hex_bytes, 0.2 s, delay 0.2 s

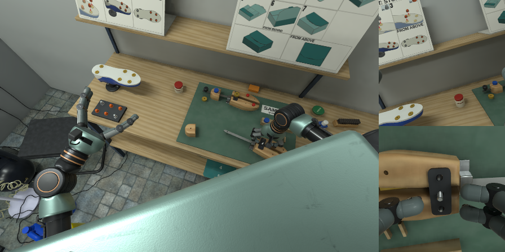R 333 753 314, -1 100 0, -89 -1 45, 34, tips 0 -26 129, 12 25 131, -12 25 131. L -229 435 296, 43 -10 90, 87 31 -38, 126, tips 0 75 145, 12 -74 147, -12 -74 147. Base. Camera 822, 0 88 47, 100 0 0

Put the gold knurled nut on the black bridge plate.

7FE7F8804800800800BA4800800800800800800800800800800800800800800800000800800800800800800800800800800800800
